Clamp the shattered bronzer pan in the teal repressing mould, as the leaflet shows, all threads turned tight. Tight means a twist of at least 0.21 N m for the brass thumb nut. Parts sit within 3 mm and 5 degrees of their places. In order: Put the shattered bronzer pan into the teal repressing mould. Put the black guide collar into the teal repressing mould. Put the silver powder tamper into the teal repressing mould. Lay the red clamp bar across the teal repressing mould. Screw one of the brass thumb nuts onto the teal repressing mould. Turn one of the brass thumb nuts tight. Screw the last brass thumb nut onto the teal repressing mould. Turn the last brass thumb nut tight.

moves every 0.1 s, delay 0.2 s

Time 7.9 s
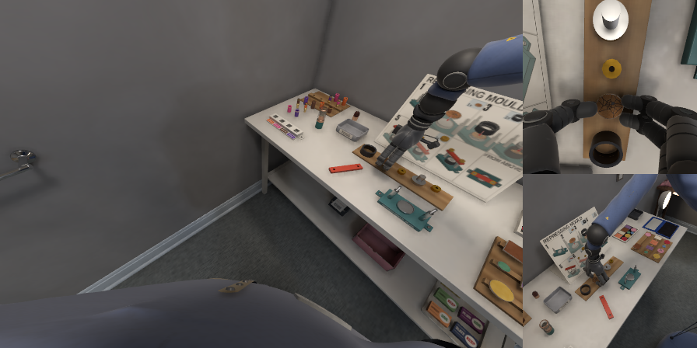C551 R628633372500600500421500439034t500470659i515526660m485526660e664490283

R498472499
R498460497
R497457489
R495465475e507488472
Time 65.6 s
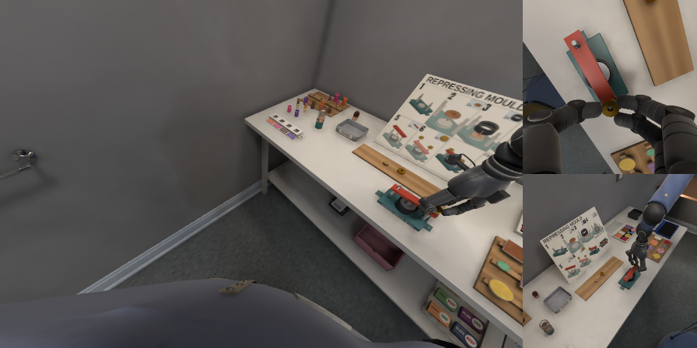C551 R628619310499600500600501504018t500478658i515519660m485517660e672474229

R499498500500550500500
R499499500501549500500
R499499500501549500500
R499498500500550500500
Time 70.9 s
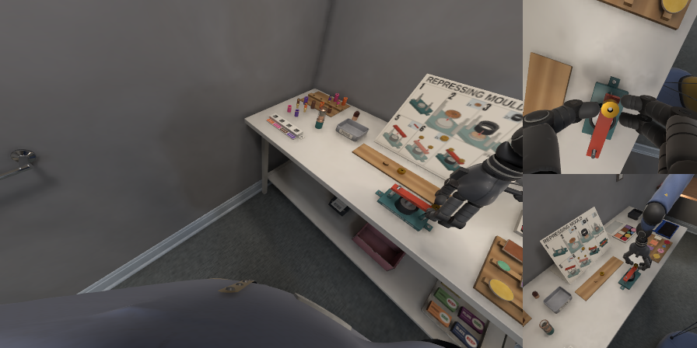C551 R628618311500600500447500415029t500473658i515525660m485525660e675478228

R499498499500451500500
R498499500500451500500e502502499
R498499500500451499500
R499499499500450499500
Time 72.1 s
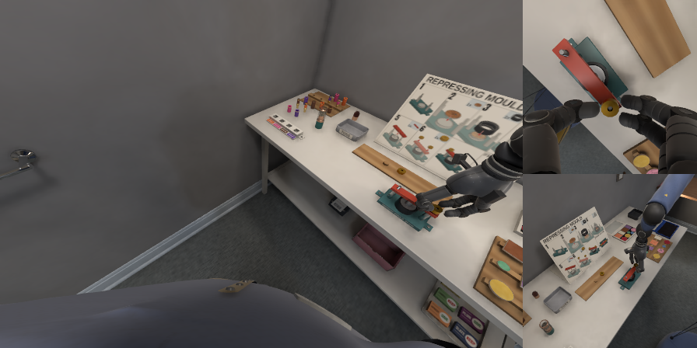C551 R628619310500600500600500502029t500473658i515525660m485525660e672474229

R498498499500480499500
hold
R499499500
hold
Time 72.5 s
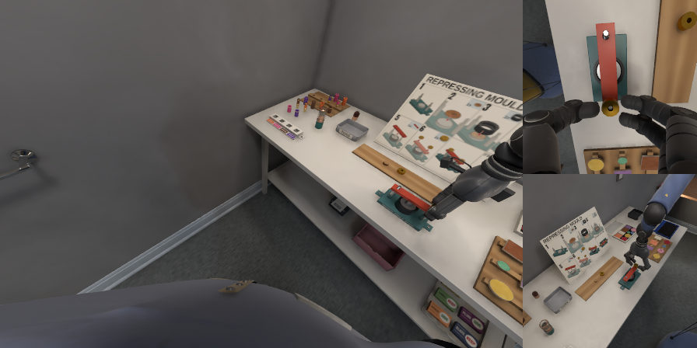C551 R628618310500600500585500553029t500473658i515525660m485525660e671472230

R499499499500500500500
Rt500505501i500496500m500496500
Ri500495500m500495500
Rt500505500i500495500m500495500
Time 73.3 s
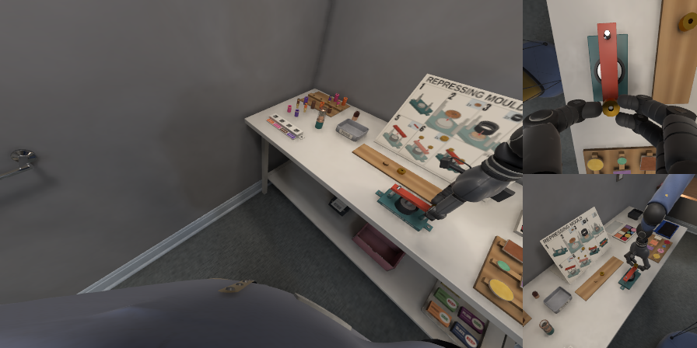C551 R628619310500600500585500553020t500477659i515520660m485519660e671473230

R498499499500503500500t500504498i500497498m500498498
R498499499500509500500t500507497i500495497m500496497
R498499499500525500500
R499498499501540500500i500494498m500494497
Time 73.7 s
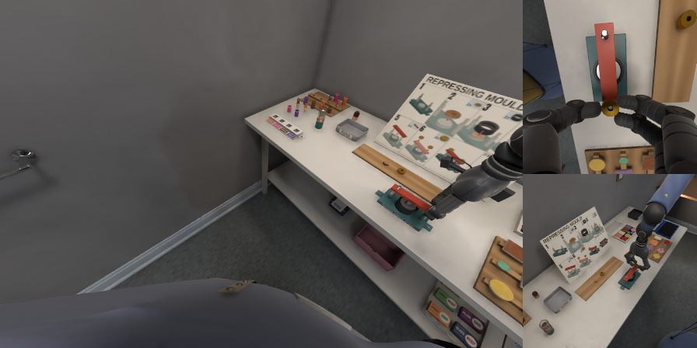C551 R628619310500600499587500549019t500477658i515519660m485518660e671473230

R499498500501548500500t500506497i500493497m500493496
R499498500500549500500
R499499500500549500500t500508497i500492497m500492497
R499499500500549500500
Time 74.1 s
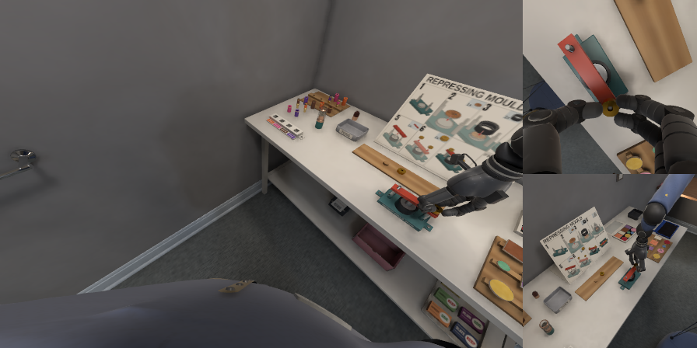C551 R628619310500600500600500494017t500478658i515518660m485518660e672474229

R499498500500550500500
R499499500500550500500
R499499500501550500500
R499499500501549500500e507511495
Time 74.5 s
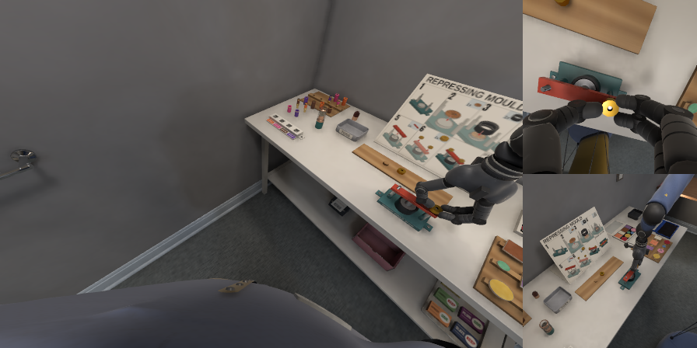C551 R628618311500600499572500430017t500478658i515518660m485517661e673475229

R500499499501549500500
R500499499500550500500
R500499499500550500500
R500499499500549500500
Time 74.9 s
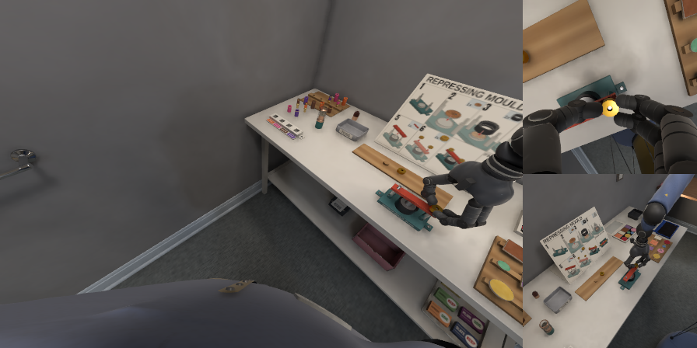C551 R628618311500600500509500400017t500478658i515517661m485517661e674477228

R500499499500549500500
R500499499500550500500
R500499499501550500500
R500500499501550500500
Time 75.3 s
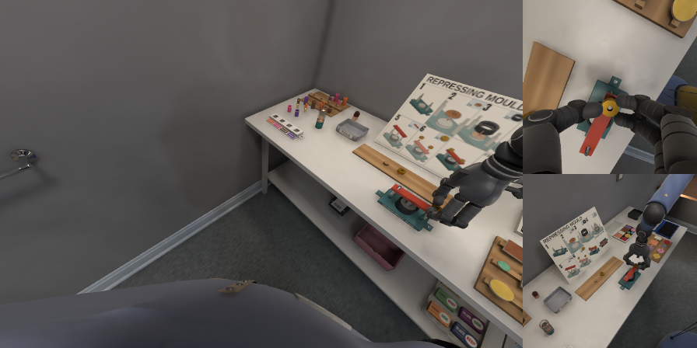C551 R628618311500600500441500419017t500478658i515518661m485517661e675478228

R500500498500549500500
R500500498500550500500
R500500498500549500500e506509497
R500500498500550500500
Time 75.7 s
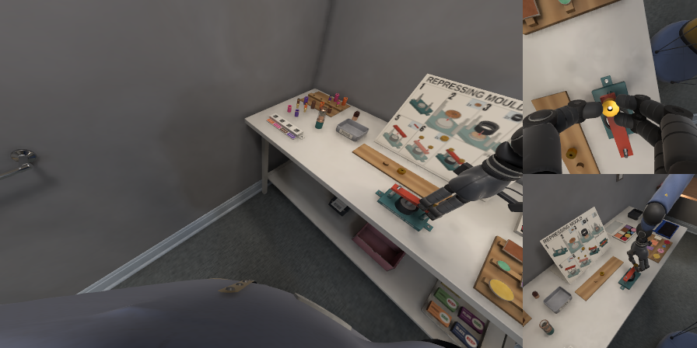C551 R628618311500600500403500478017t500478658i515518661m485517661e676479228

R500500498500549500500
R499500498500549500500
R499500498500550500500
R499500498500550500500
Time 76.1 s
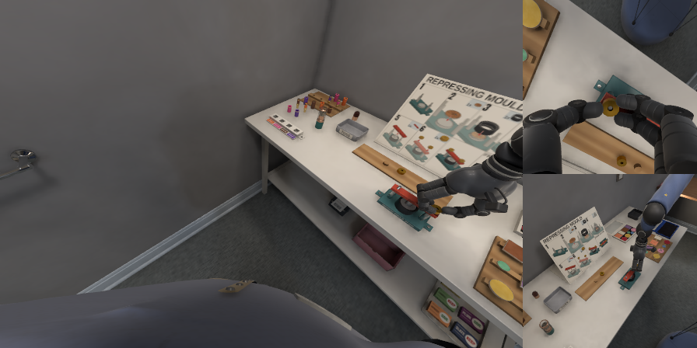C551 R628619311500600500412500547017t500479658i515518661m485518661e677481227

R499500498500549500500
R498500498500549500500
R498500498500549500500
R498500498500550500500e505508498
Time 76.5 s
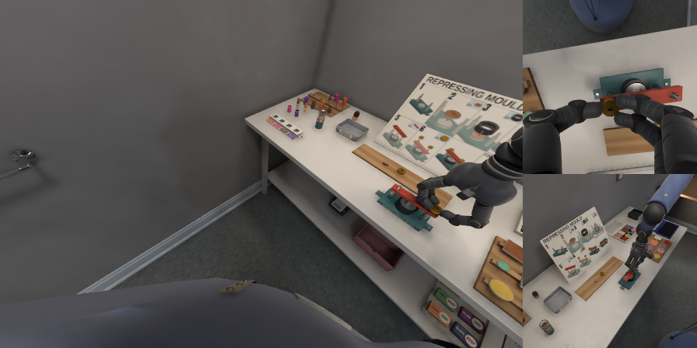C551 R628619310500600500465500594017t500479658i515518661m485518661e677482227

R498500498500550500500
R498500498500538500500
R498500498500520500500t500507497i500491495m500491495
hold
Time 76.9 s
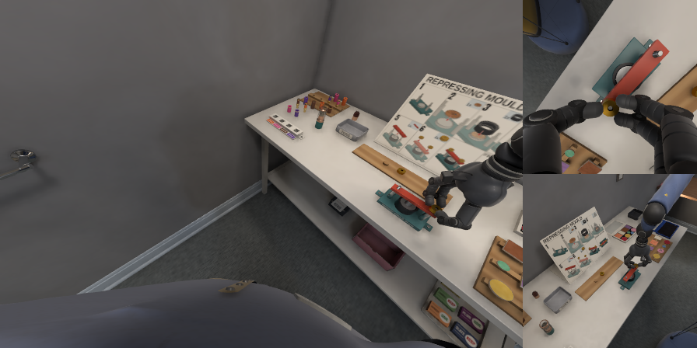C551 R628619310500600500534500594017t500479658i515518661m485518661e678483227

hold
hold
R499498499500500500500
hold
hold
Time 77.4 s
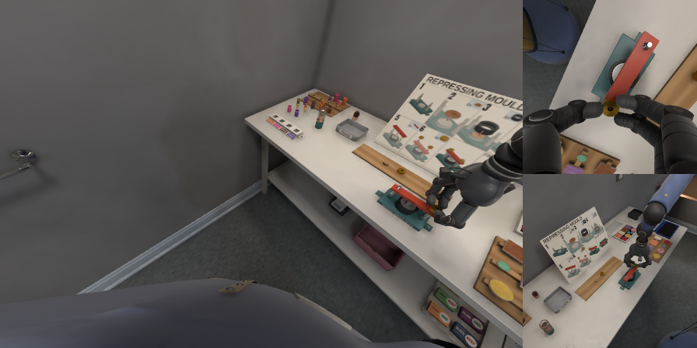C551 R628619310500600500544500590017t500479658i515518661m485517661e678484226

hold
R499499499500500500500
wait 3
R498499499500499500500t500505498i500494497m500494497
R498499498499498500500t500501499i500498499m500498499
R498499498499496500500t500499500i500501500m500501500
R498499499500491499500t500497500i500502500m500502500
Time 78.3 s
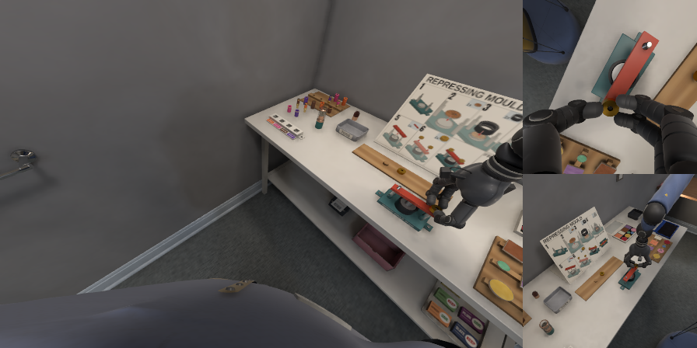C551 R628619310500600500543500590017t500479658i515518661m485517661e679484226

R499499499500476499500t500496500i500503500m500504500
R499499499500460500500t500495501i500505500m500506500
R499498499500452500500t500497500i500506499m500507499
R499498499500450500500i500504499m500504499
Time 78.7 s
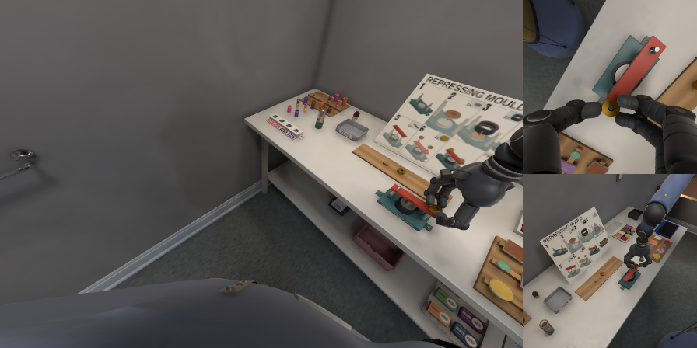C551 R628619310500600500528500596022t500476658i515521661m485520661e678483227

R499498500500450499500
R499498500500450499500e501502500
R499498500500450500500
R499499500500451500500
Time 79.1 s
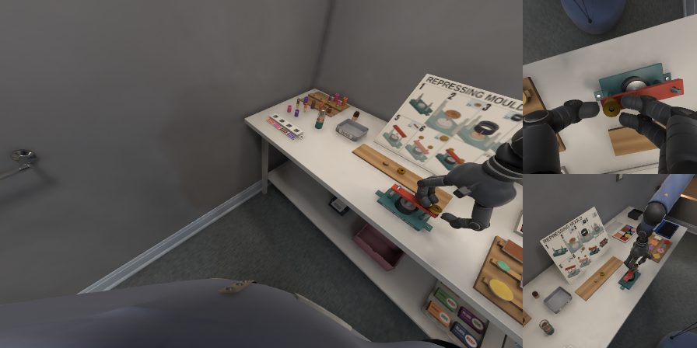C551 R628619310500600500458500591030t500473658i515526660m485525660e677481227

R499499500500451500500i500499500
R499498500500450499500
R499498500500450499500
R499499500500450499500
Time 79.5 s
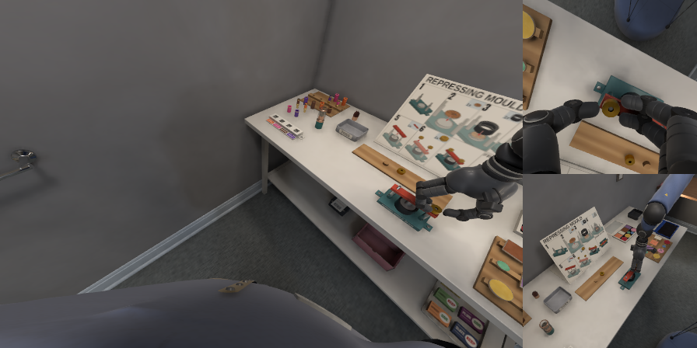C551 R628619310500600500409500541030t500473658i515526660m485525660e677481227

R499499500499450500500
R499499500499451500500e501502499
R498498500500451500500
R498499499500450500500
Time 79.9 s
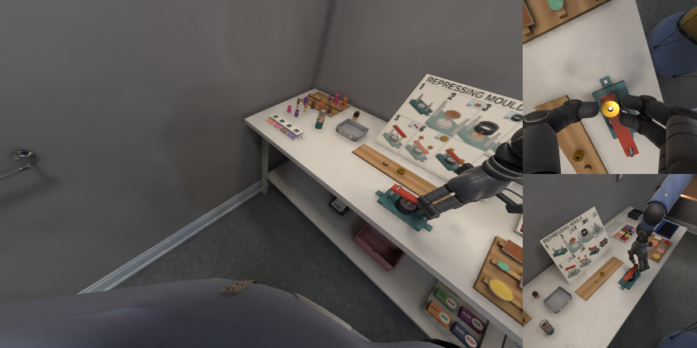C551 R628619311500600500405500470030t500473658i515525660m485525660e676479228

R499498499500450499500
R498498500500450499500
R498498500500451500500
R499499499500451500500
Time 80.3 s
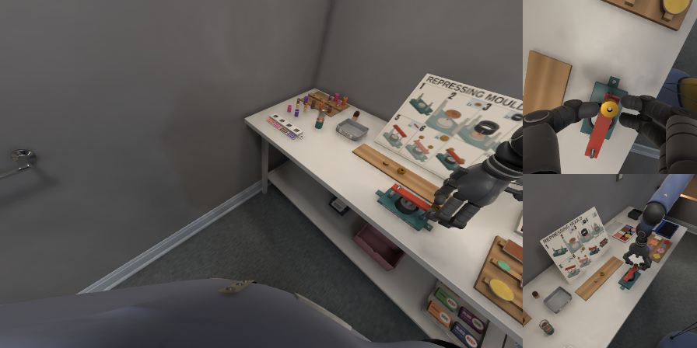C551 R628618311500600500448500414030t500473658i515525660m485525660e675477228

R499499499500450500500
R498498499500450500500e502502499
R498498500500450500500
R499499500500450500500
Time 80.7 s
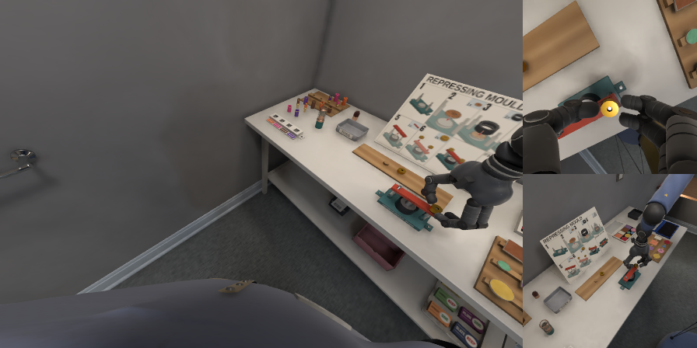C551 R628618310500600500517500401030t500473658i515525660m485525660e673476229

R499499499500450500500
R498498499500454500500
R498498499501471500500
R499499499501489500500
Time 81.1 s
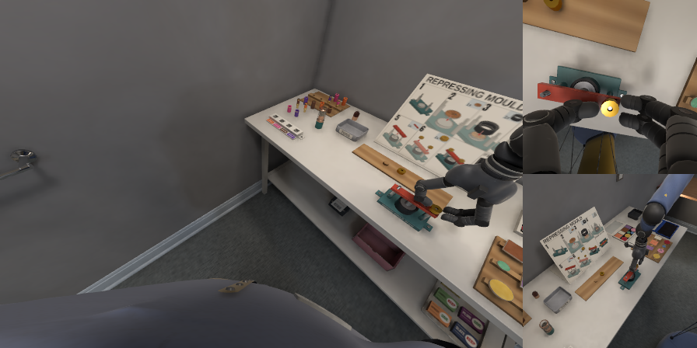C551 R628619310499600499578500438030t500473658i515525660m485525660e673475229

R499499499
hold
Rt500504500i500496500m500496500
Rt500505500i500495500m500495500
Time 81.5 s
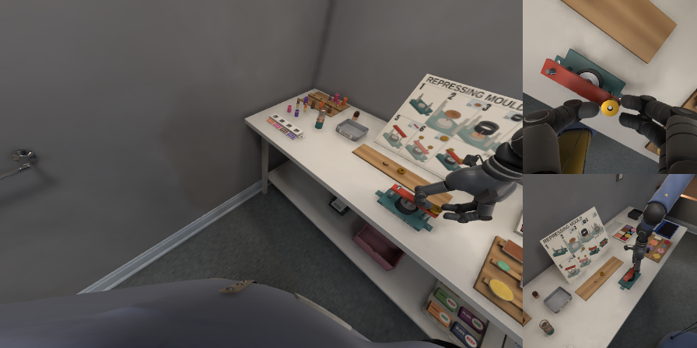C551 R628619310499600500592501460030t500473658i515525660m485525660e673475229

hold
Rt500503500i500495500m500495500
Rt500498500i500495500m500495500
Ri500495500m500495500
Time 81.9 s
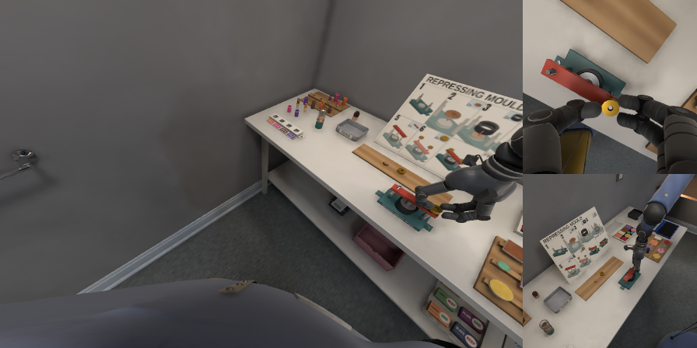C551 R628619310499600500592501460022t500477658i515521660m485521660e673475229

R499499500500501499500i500501500m500495500
R499499500500504499500t500503499i500498499m500499499
R498499500500509500500t500509497i500494497m500495497
R498499500500525500500t500514494i500490495m500491495
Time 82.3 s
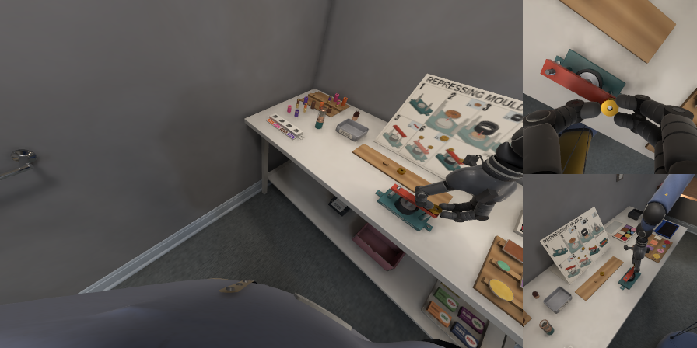C551 R628619310500600500591500459020t500475658i515518660m485517660e673475229

R499498500500541500500i500490495m500490494
R499499500500550500500t500512494i500488494m500488494
R499499500500551500500
R499499500500551500500
